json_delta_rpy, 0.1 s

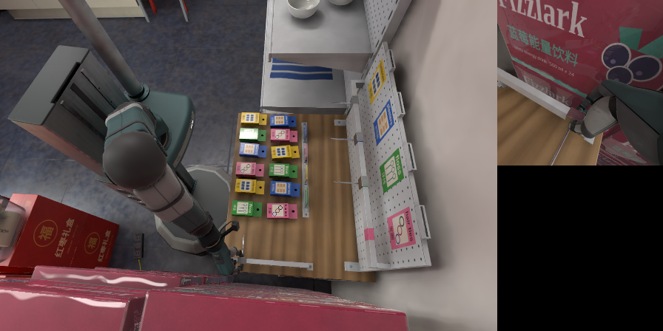R 403 -278 56, 39 20 -90, 22 -97 -12, 7, tips 15 31 124, 15 62 125, 7 44 73. Base. Camera 508 -317 981, -16 38 -91, 97 22 -7

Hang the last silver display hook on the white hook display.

{"arm": {"position": {"x": 0.0, "y": -0.1, "z": 3.9}, "grip": 0.00, "middle": {"middle_x": 0.0, "middle_y": 0.1, "middle_z": -1.6}}}
